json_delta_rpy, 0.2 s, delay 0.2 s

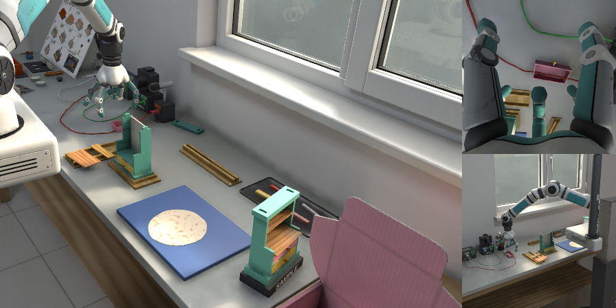R 526 475 851, -1 0 -100, 72 -70 0, 109, tips 0 -100 142, 92 -30 144, 39 53 147, 13 -17 94, -62 -20 147. Base. Camera -51 -873 1461, 56 68 -47, 80 -60 7

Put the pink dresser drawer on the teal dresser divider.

{"arm": {"position": {"x": 6.5, "y": 2.9, "z": -8.8}, "rotation": {"roll": -0.1, "pitch": 0.0, "yaw": -2.2}}}
